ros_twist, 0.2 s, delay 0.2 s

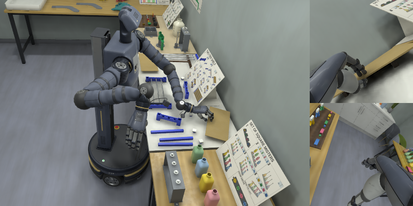R 284 -645 344, 0 0 -100, -10 -100 0, 96, tips 15 -12 123, 21 106 124, 4 106 125, -13 107 122, -28 104 102. L 667 -82 31, 72 -8 -69, -69 8 -72, 9, tips 15 -36 123, 23 -58 125, 6 -61 126, -10 -40 63, -21 -39 56. Base. Camera 418 -1441 1222, -8 77 -63, 98 16 8

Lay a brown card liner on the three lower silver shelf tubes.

right_twist: {linear: {x: 0.000, y: 0.000, z: 0.000}, angular: {x: 0.00, y: 0.00, z: 0.00}}
right_gripper: {position: 0.096}
right_thumb: {thumb_x: 0.000, thumb_y: 0.000, thumb_z: 0.000}
right_index: {index_x: 0.000, index_y: 0.000, index_z: 0.000}
right_middle: {middle_x: 0.000, middle_y: 0.000, middle_z: 0.000}
right_ring: {ring_x: 0.000, ring_y: 0.000, ring_z: 0.000}
right_little: {little_x: 0.000, little_y: 0.000, little_z: 0.000}
left_twist: {linear: {x: 0.007, y: 0.000, z: 0.055}, angular: {x: -0.05, y: -0.44, z: 0.00}}
left_gripper: {position: 0.000}
left_thumb: {thumb_x: 0.000, thumb_y: 0.000, thumb_z: 0.000}
left_index: {index_x: 0.002, index_y: 0.006, index_z: -0.003}
left_middle: {middle_x: 0.000, middle_y: 0.000, middle_z: 0.000}
left_ring: {ring_x: 0.000, ring_y: -0.002, ring_z: -0.008}
left_little: {little_x: -0.002, little_y: 0.001, little_z: -0.005}
cmd_vel: {linear: {x: 0.000, y: 0.000}, angular: {z: 0.00}}
